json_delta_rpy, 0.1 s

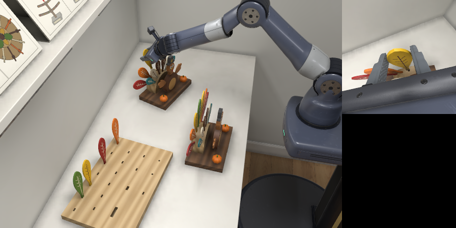R 786 -174 235, 65 -46 -61, -31 -89 34, 43. Base. Camera 380 1087 1096, 17 -72 -68, -97 -22 0

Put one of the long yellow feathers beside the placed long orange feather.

{"arm": {"position": {"x": -0.5, "y": -1.0, "z": -3.4}, "grip": 0.29}}
